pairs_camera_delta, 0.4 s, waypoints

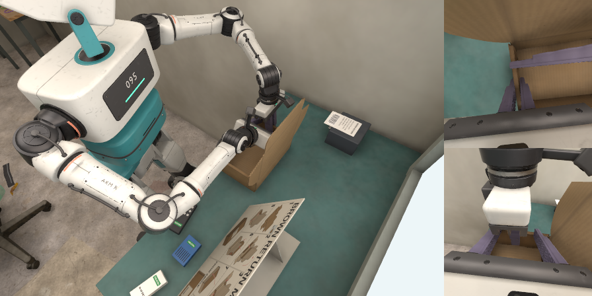R 184 -85 960, 57 -25 78, 78 48 -41, 83. L 193 -64 1004, 18 62 76, -62 67 -40, 11. Base. Camera 826, -7 -58 -81

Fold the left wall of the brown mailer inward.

R: position x=-1 y=+6 z=+4 rotation rx=-2.4 ry=-1.5 rz=+1.5 | L: position x=-1 y=+2 z=+1 rotation rx=-0.1 ry=-0.1 rz=+0.3 grip=-2 | base forward=+0 left=+0 turn_left=+0.0
